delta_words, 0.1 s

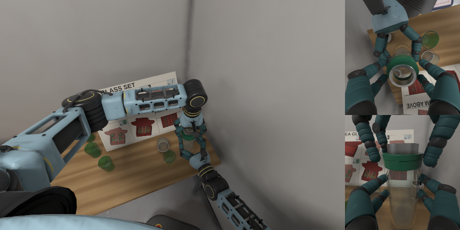R 60 623 332, -41 4 91, 91 0 41, 59, tips 18 -36 130, 19 39 131, -19 39 131, -19 -36 131. L 60 559 336, 0 100 0, -99 0 -11, 65, tips 19 41 131, 19 -41 131, -19 -41 131, -19 41 131. Base. Head 16 52. Camera 723, -1 80 61, 100 2 0

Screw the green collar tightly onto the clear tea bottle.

R right 0 tipaway 0 close 15t500527493i500460488m500459487r500539487 L right 1 near 1 ccw 35 close 1t499500500i500500500m500500500r500501500 B500500500
